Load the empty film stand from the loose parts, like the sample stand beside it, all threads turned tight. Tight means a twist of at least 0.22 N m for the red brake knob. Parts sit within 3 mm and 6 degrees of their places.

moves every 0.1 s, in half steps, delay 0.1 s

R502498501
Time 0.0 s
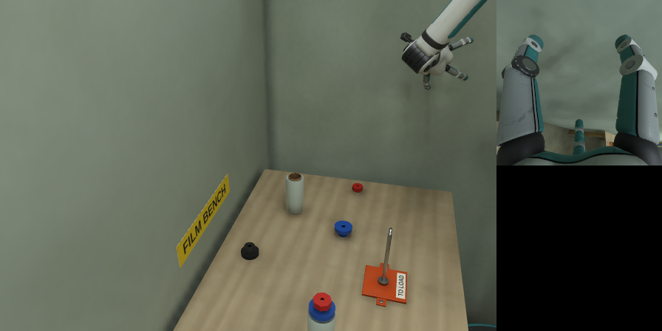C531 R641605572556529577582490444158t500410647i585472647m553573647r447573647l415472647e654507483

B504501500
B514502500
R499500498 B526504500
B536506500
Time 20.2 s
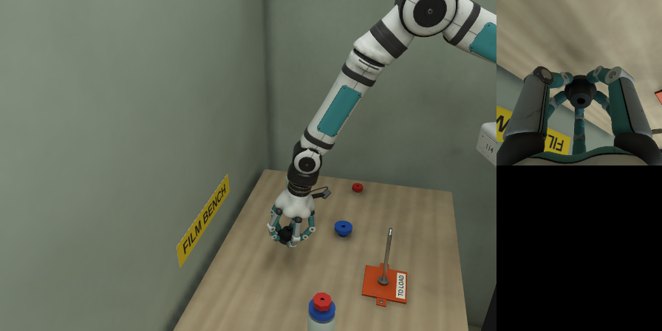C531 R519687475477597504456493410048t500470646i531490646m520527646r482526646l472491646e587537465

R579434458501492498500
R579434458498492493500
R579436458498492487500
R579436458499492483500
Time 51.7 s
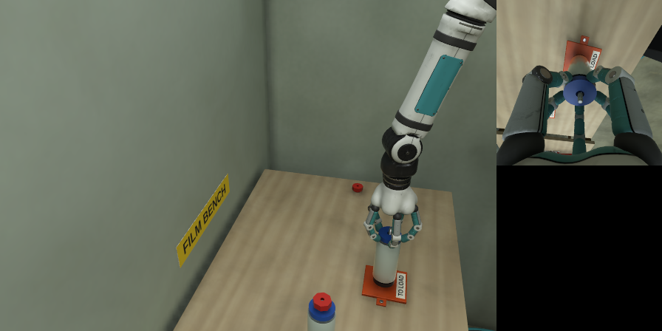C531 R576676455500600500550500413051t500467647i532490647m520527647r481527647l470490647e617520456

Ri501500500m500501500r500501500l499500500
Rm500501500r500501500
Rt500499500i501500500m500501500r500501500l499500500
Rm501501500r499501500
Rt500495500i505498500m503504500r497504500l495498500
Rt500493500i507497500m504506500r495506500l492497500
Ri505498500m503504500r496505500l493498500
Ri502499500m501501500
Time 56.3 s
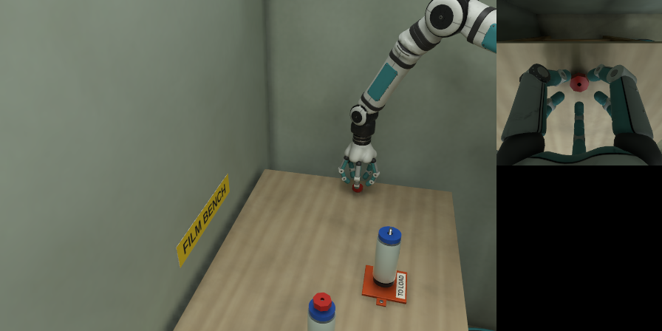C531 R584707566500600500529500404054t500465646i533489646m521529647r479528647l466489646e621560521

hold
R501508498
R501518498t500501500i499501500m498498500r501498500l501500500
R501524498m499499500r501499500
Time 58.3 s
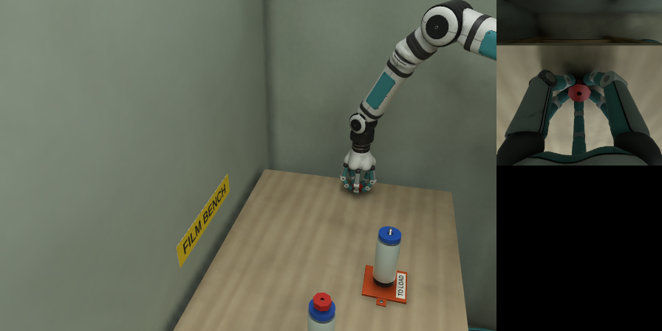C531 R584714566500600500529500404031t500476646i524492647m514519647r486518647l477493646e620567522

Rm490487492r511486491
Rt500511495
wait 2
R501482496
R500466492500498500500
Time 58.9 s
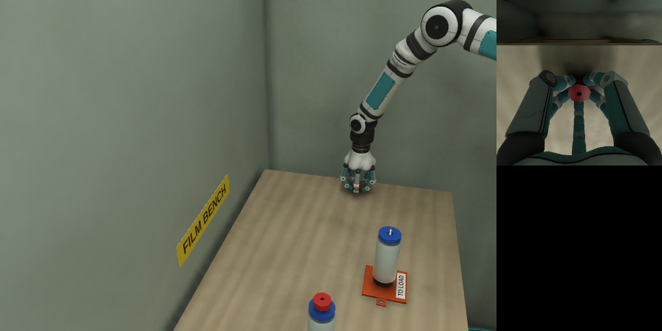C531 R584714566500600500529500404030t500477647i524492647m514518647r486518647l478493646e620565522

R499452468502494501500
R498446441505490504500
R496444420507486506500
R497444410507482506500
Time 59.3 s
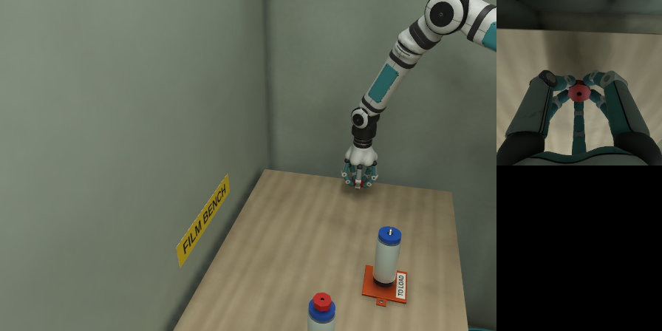C531 R584704557498600502534503406030t500477647i524492647m514518647r486518647l478493646e620552515

R496446405507480506500
R496446405506480508500
R496448405505478506500
R497448403505476506500r512487492l515503493
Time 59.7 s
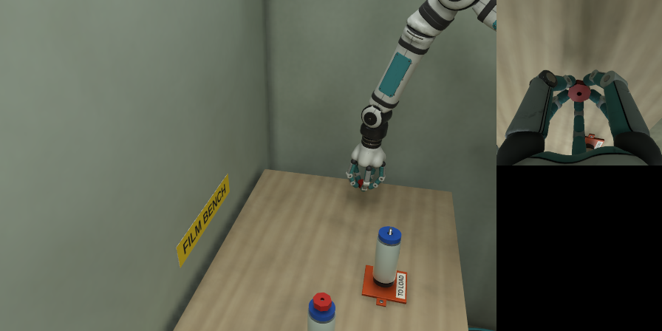C531 R582693538492599507547510412030t500477647i524492647m514518647r486518647l478493646e620537503

R495450403503476505500
R495452403501476502500
R495452405502474501500
R495452405500472500500
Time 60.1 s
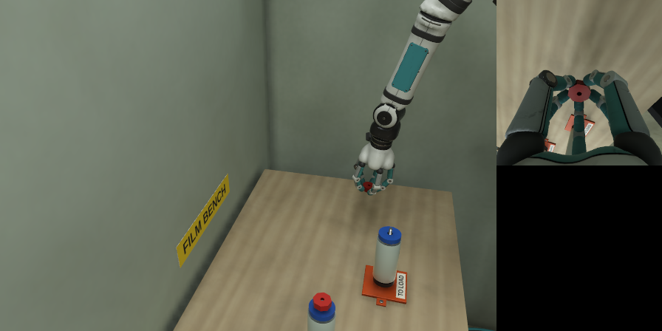C531 R581683517488599508562514423030t500477647i524492647m514518647r486518647l478493646e621525489

R495452403498472499500
R497454403497470497500
R495454405497468495500
R495454405498468493500
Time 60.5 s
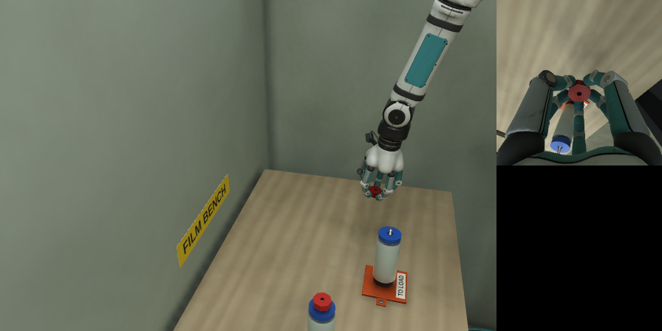C531 R579673496488599505578512438030t500477647i524492647m514518647r486518647l478493646e626517475

R493454402496470493500
R493456402496468491500
R493458402496468491500
R495460405496468491500
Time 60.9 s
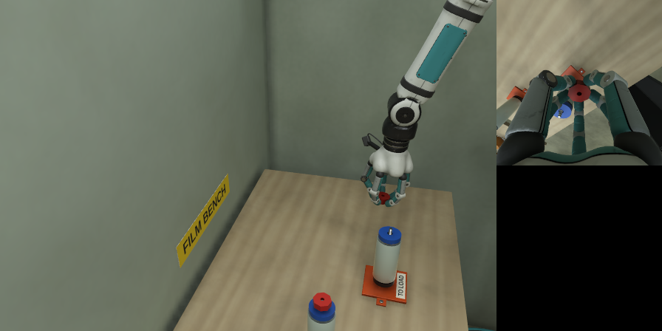C531 R578663475494600502591507458030t500477647i524492647m514518647r486518647l478493646e631511463

R494464413496470491500
R493472423498474493500
R497488447499482496500
R498500472499490498500
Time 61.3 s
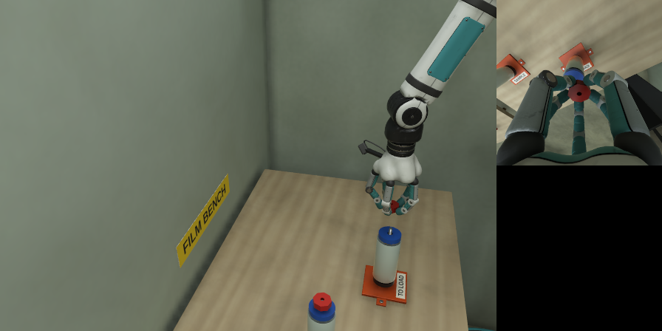C531 R577657457499600501597501478030t500477647i524492647m514518647r486518647l478493646e633509456

R498504491
hold
hold
R504498501
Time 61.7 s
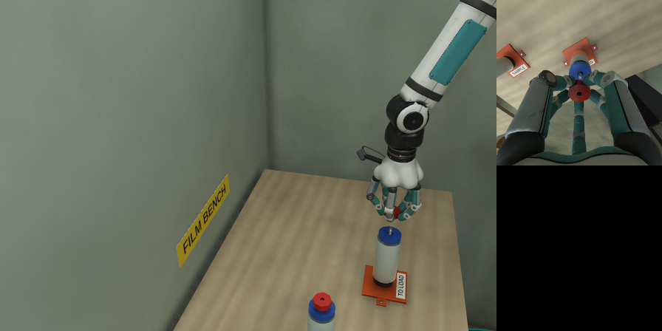C531 R576658455500600500598500480030t500477647i524492647m514518647r486518647l478493646e632510455

hold
hold
R501500504
hold
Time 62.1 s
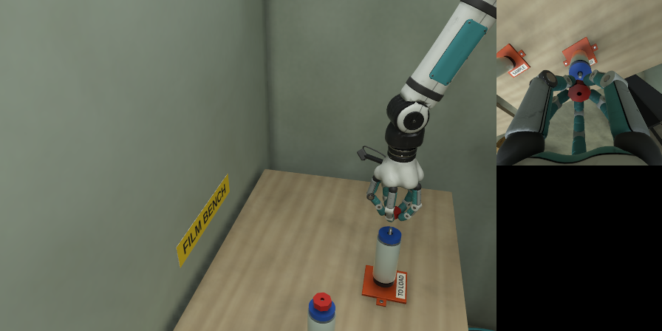C531 R576658455500600500598500480030t500477647i524492647m514518647r486518647l478493646e632510455

hold
R503498503
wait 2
R502514501
R504528501
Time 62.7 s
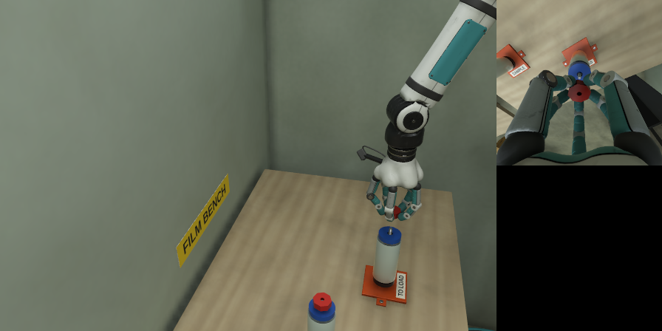C531 R576659455500600500598500480030t500477647i524492647m514518647r486518647l478493646e631511456

R504536501
R504532501502502501500
R504524501
R504516501i483506491r513488491l514503493
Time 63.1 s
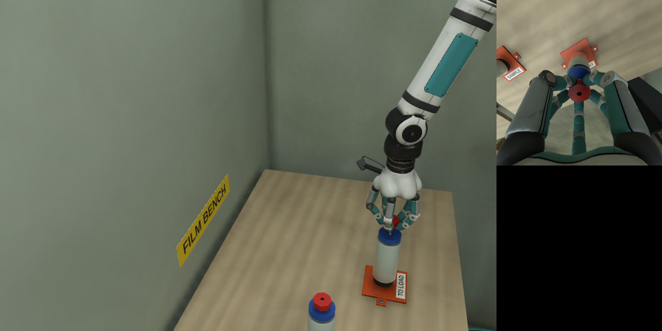C531 R577666455500600501598500479030t500477647i524492647m514518647r486518647l478493646e626514455

R503512503
R501512502
R501512502
R502512501
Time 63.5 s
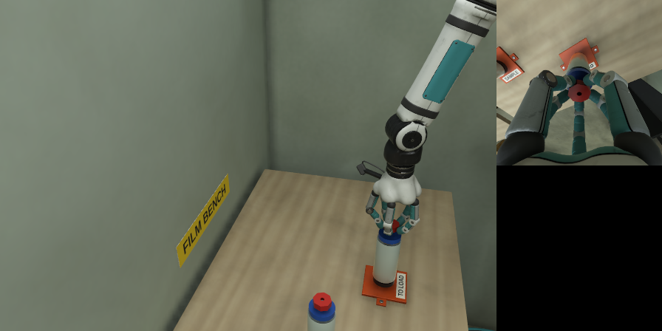C531 R577669455500600501598500479030t500477647i523492647m514518647r487518647l478493646e623516455

hold
hold
hold
R503502503500544500500
R503502503499588502500
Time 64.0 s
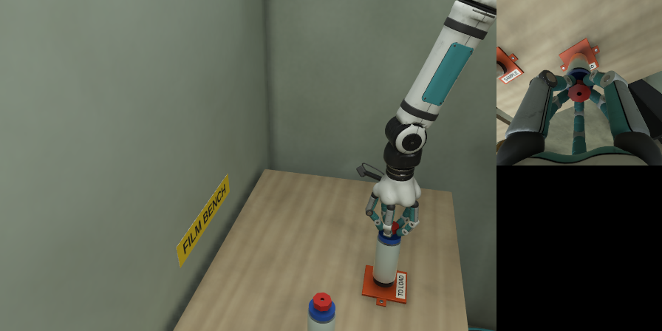C531 R577670455500600501597500476030t500477647i523492647m514518647r487518647l478493646e623516455

R503502503499606502500l514501494
R503502503498608499500
R503500503498608499500
R503500503500608500500
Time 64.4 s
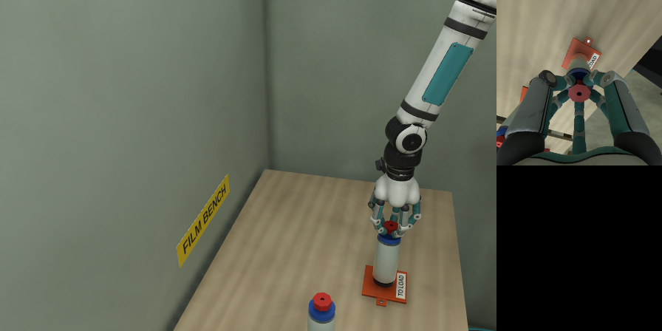C531 R576670455500600500553500415030t500477647i523492647m514518647r487518647l478493646e623516455

R503500503500608500500
R503500503500610500500
R503500503500610500500
R504500501499608502500r511487491
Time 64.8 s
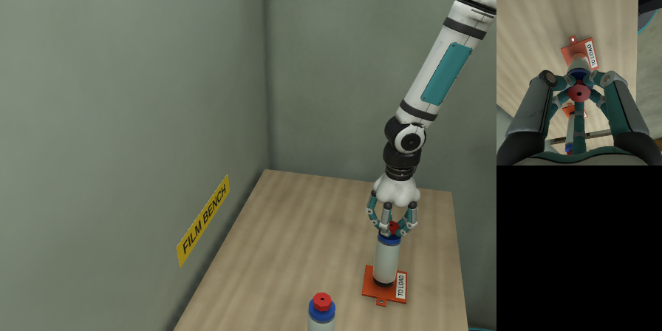C531 R576670455500600501477501403030t500477647i523492647m514518647r487518647l478493647e623516455

R504500501499606502500
R504500501500606500500
R504500501500608500500
R504500501500608500500
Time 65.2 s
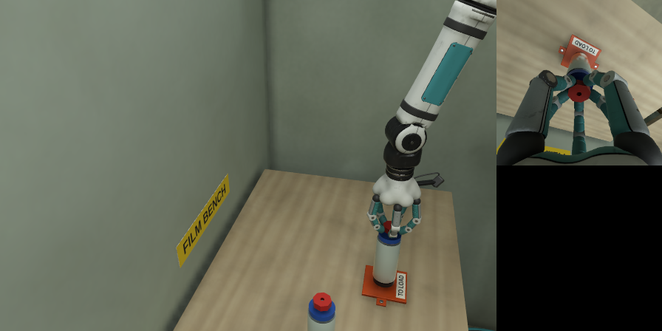C531 R576670455500600501415500448030t500477647i523492647m514518647r486518647l478493647e623516455

R504500501499608502500
R504500501499608502500
R504500501498608501500
R504498501498608499500
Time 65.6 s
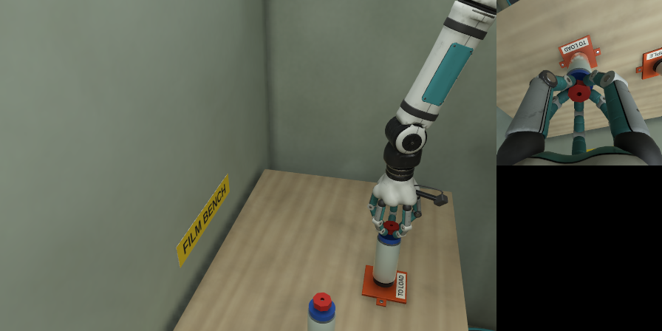C531 R576670455499600501403499525030t500477646i523492647m513518647r486518647l478493647e623516455

R504498501500606500500
R504498501500606500500
R504498501499608502500
R504498501499608502500
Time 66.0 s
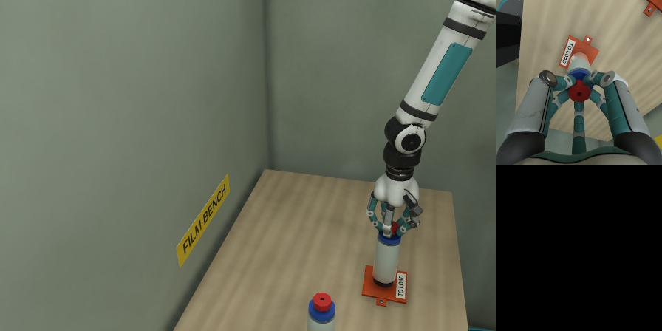C531 R576670455500600501449499586030t500477646i523492647m514518647r486518647l478493647e623516455

R504498501499608502500
R502498501500608500500
R502498501500608500500
R502498501499606502500
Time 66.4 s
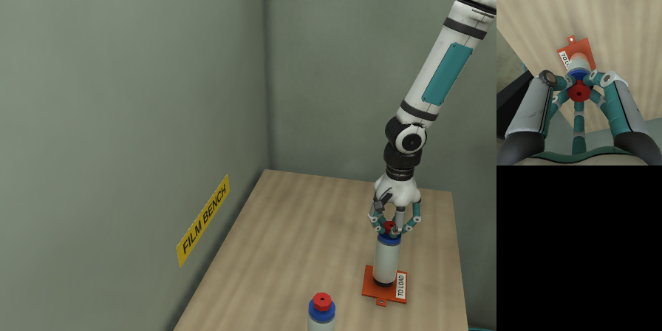C531 R577670455500600501526499597030t500477646i523492647m514518647r486518647l478493647e623516455

R502498501499606502500
R502498501499608502500
R502498501500608500500i485506492r511488493
R502498501500580500500t500505498i492503497m495494497r506494497l507501498
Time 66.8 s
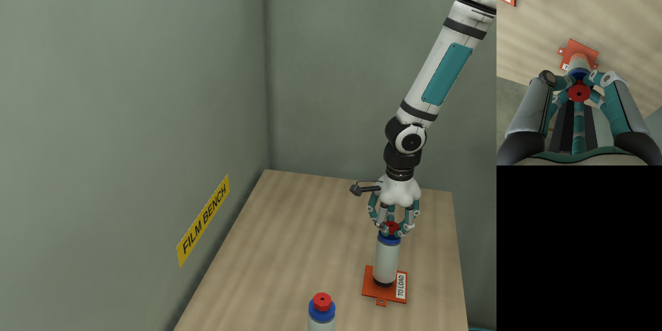C531 R577670455500600501587500549030t500477646i523492647m514518647r486518647l478493647e623516455

Rt500499500i499500500m500500501r500500501l500500501
Ri501500500m500501500r500501500l499500500
R501498502500498500500m500501499r500500499
R501498502500470500500t500500499i500500499m500501499r500501499l499499499
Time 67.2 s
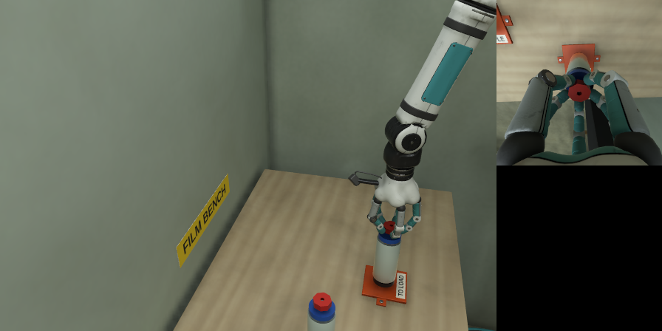C531 R577670455500600501597500526034t500475647i525491647m515519648r486520648l476493647e623516455

R501498502500428500500t500499499i501500499m501501499r499501499l499499499
R504498501500402500500t500495499i505498499m504504499r497505499l495498499
R504498501500394500500t500494500i504499500m503504500r497505499l496499500
R502500501500392500500i502499500
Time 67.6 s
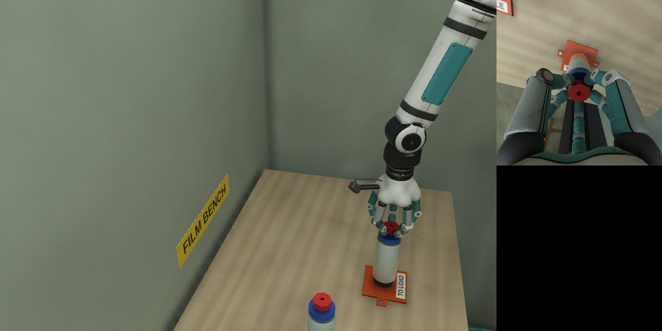C531 R577670455500600501570500572040t500472646i527491646m517522646r483522647l474491646e623516455

R501500502500392500500t500499500r499501500
R501498502500392500500t500501500
R501498502501394498500
R502498501501394498500r501500500
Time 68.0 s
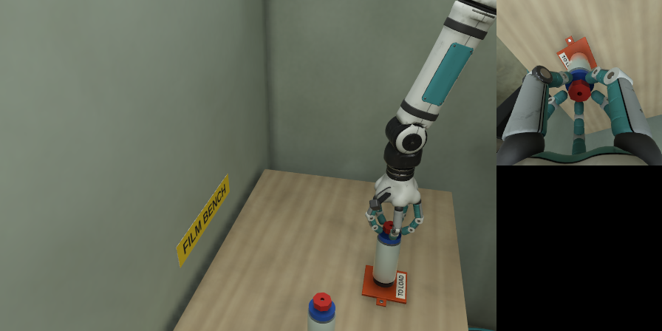C531 R577670455499600501497499600045t500469646i529490646m518524647r482524646l472491646e623516455

R502498501500392500500
R501498502500392500500
R501498502500394500500
R501500502501394498500
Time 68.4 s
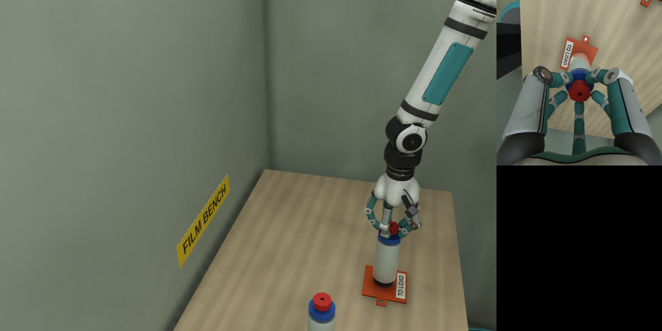C531 R577670455500600501427499568044t500470646i529490646m518524647r482525646l472491646e623516455

R502500501501392498500
R502498501500392500500
R502498501500392500500
R503498503500392500500
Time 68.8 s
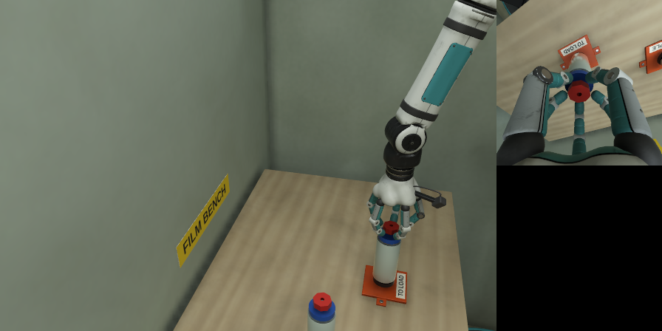C531 R577670455499600501400500496044t500470646i529490646m518524647r482525646l472491646e623516455

R501498502501394498500
R501498502501394498500
R502500501500392500500
R502500501500392500500
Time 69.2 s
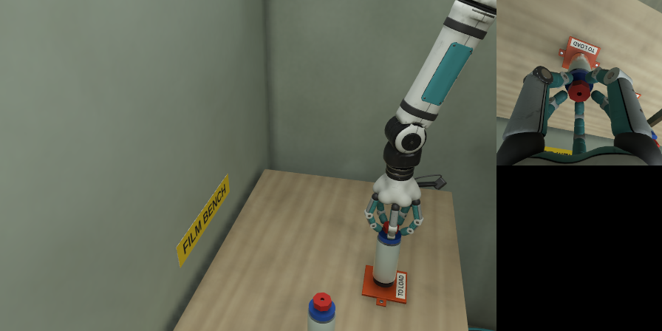C531 R577670455500600501433500426044t500470646i529490646m518524647r482525646l472491646e623516455

R502498501500392500500
R501498502500394500500
R503498503500394500500
R503498503500392500500
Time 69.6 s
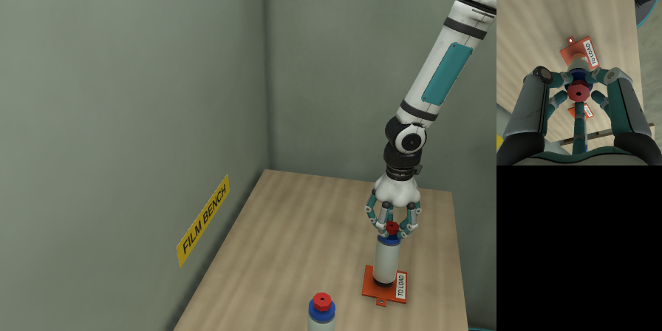C531 R577670455500600500505500400044t500470646i529490646m518524647r482525646l472491646e623516455

R502498501500392500500
R502498501500394500500
R502498501502394501500t500502500i498501500m498498500r501498500l502501500
R501498502502392501500t500505500i495502500m496495500r503495500l506502500
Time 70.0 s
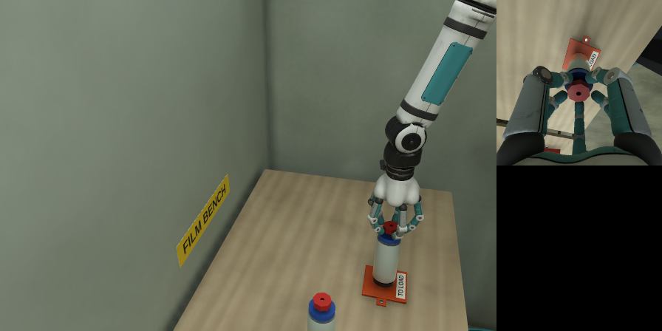C531 R577670455500600500575500434044t500470646i529490646m518524647r483525646l472491646e623516455

R501500502501406498500t500508500i492503500m494492500r505493500l509503500
R501500502500446500500t500510500i490503500r506491500l507502500
R502498501500482500500t500499500i495502500r501498500l501500500
Rt500502498i497501498m497495497r503496497l505502497
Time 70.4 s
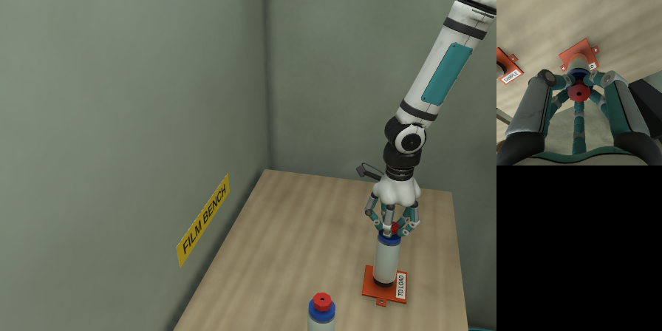C531 R576669455499600501598501482033t500476648i523493648m514520648r485520648l477492648e623516455

Rt500507496i491503494m494490494r506491494l511504494
R502500501t500511495i487504492m492488492r509489492l515506492
Rr508489494l514505493
R502498501500514500500t500511495i487505493m491488492r508488493l515505492
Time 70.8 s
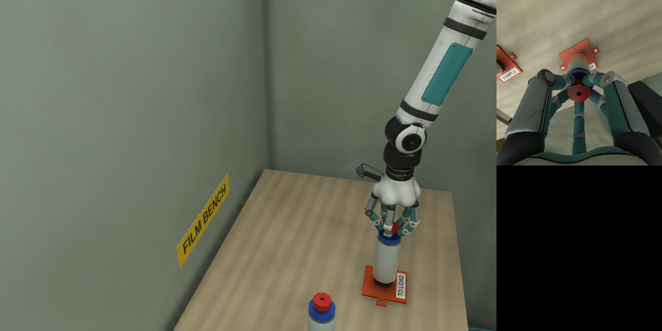C531 R577670455500600501598500482032t500475646i522492646m513518647r486519646l478493647e623516455

R502498501500552500500
R502498501499588502500
R502498501499606502500i487506493m491487492r508487493l516505492
R501498502499608502500
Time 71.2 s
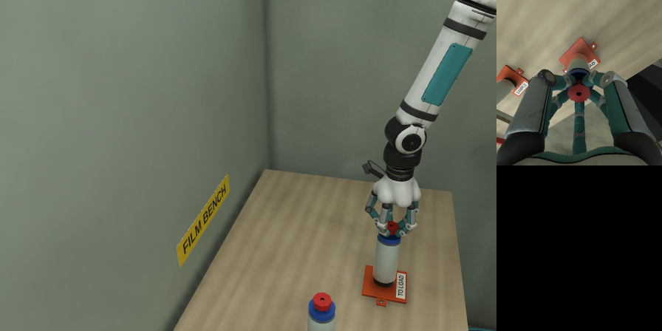C531 R577670455500600501581501441031t500476646i522492646m513518646r487520646l478493646e623516455

R501498502500608500500
R501498502498608499500
R501498502498608501500
R503498503499608502500
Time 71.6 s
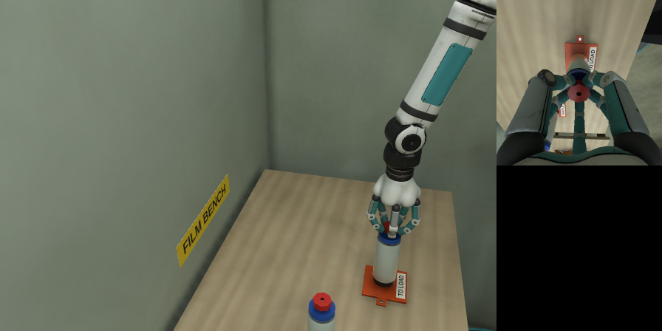C531 R577670455500600500514500401031t500476646i522492646m513518646r487520646l478493646e623516455

R504498501500608500500r507486493l516504492
R504498501500608500500
R503498503500608500500
R503498503500608500500
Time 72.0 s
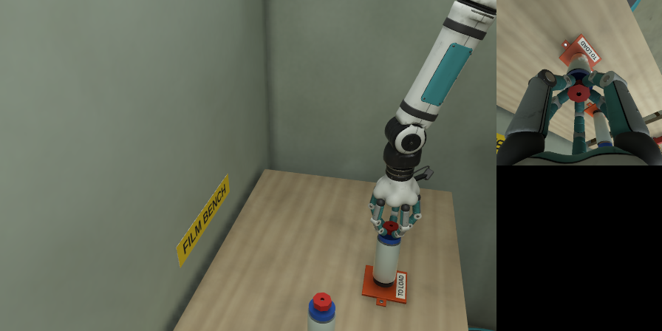C531 R577670455500600501439500421031t500476646i522493646m513518646r486520646l478493646e623516455

R503498503499608502500
R503498503499608502500
R503498503500608500500
R503498503500608500500
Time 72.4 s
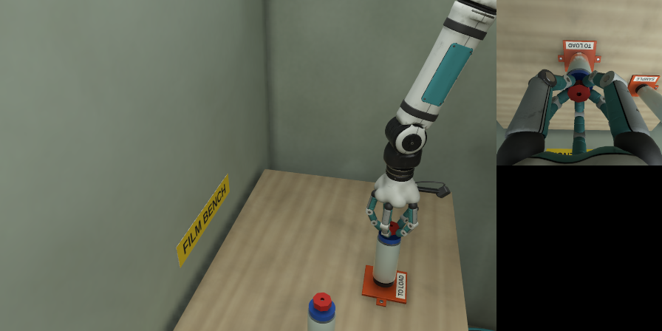C531 R576670455500600501401500488031t500476646i522493646m513519647r486520646l478493646e623516455

R504498501499608502500
R504498501499608502500
R503498503498608499500
R504498501498608499500r506485492
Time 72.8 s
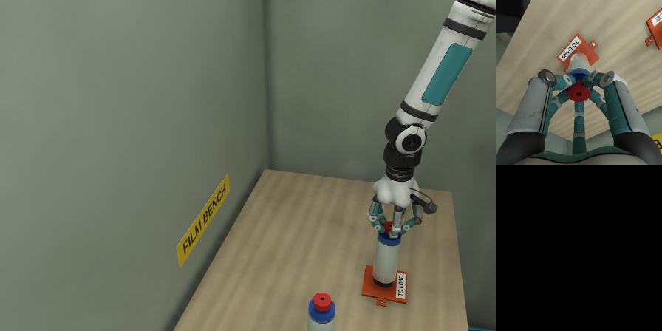C531 R576670455500600501422499563031t500476646i522493646m513519647r486520646l478493646e622516455

R504498501499608502500
R504498501499606502500
R504498501500606500500
R504498501500608500500
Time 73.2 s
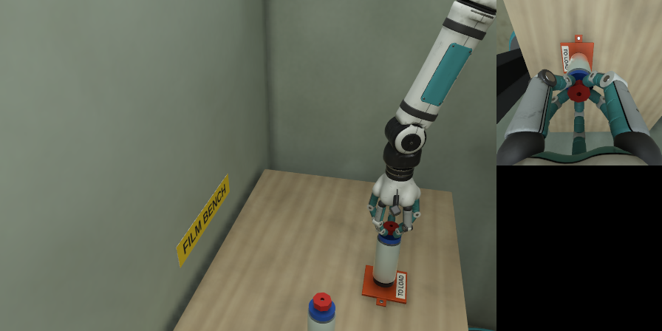C531 R576670455499600500490500599031t500476646i522493646m513518647r486519646l478493646e622516455

R504498501500608500500
R504498501500608500500
R504498501500608500500
R504498501499608502500
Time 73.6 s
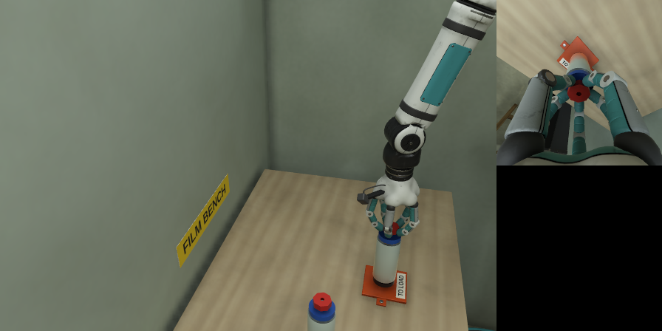C531 R576670455500600500564500577031t500476646i522492646m513518646r486519646l478493646e622516455

R504498501499606502500t500509496i489505495m492489494r505488494l513504494
R502498501500572500500t500504499i495502498m497495498r502495498l506502498
Rt500500499i500501500m500501500r500501500l500501500
Rt500499500i501500500l499500500
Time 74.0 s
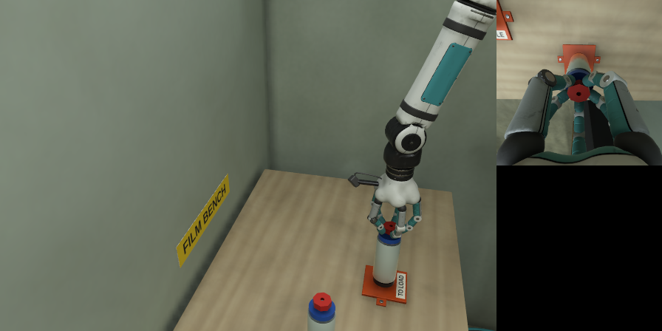C531 R577670455500600500597500526032t500475647i522492646m514519647r486520647l477493647e622516455

R502498501500494500500m500501500r499500500
R504500501500462500500t500499500i501500500r499500500
R504500501500422500500t500498499i502499499m501501499r498501499l498499499
R502498501500398500500t500496499i504499499m503503499r498503499l496499499
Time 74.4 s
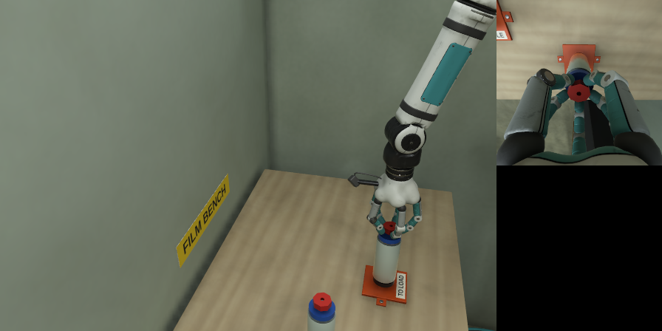C531 R577670455500600500590500543036t500473647i524492647m514521647r485521647l476492647e622516455

R500498500500392500500t500497500i503498499r498503500l496499499
R501498502500392500500t500499500i503499499
R501498502500394500500i501499500m502502500
R501498502500394500500i501500501l499500501
